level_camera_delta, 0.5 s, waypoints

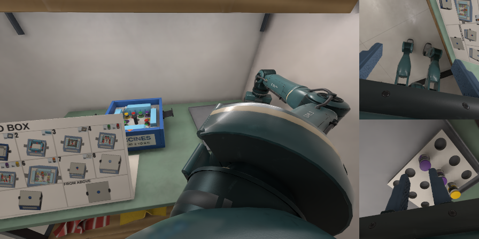R 388 420 586, 1 100 0, 93 -1 -36, 31. L -431 117 51, 0 100 0, 51 0 86, 110. Base. Head -59 38. Camera 1306, 0 61 79, 100 0 0

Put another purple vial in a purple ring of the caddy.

R516533500500499500500 L500499500 B500500500
